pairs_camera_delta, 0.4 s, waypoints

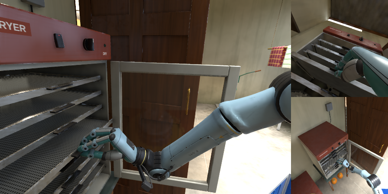R -189 162 463, -99 13 -7, -10 -95 -28, 0, tips 19 46 148, 26 63 150, 4 64 149, -15 63 145, -33 60 130. Camera 1323, 3 -96 -27

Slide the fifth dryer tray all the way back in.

position x=-53 y=-4 z=+12 rotation rx=-0.1 ry=+0.5 rz=-0.1 thumb thumb_x=+4 thumb_y=+36 thumb_z=-18 index index_x=-3 index_y=-27 index_z=-13 middle middle_x=+1 middle_y=-6 middle_z=-3 ring ring_x=+0 ring_y=-4 ring_z=-2 little little_x=+0 little_y=+1 little_z=+0
